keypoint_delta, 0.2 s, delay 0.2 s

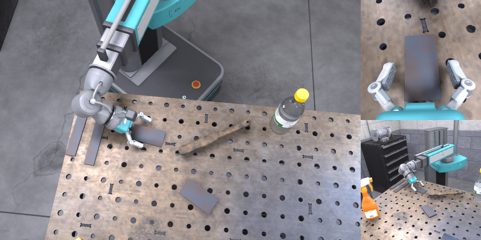R -101 940 343, 78 59 -22, -27 0 -96, 70. Camera 956, 0 92 38, 100 0 0

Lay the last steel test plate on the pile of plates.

R503502498488505470507505536
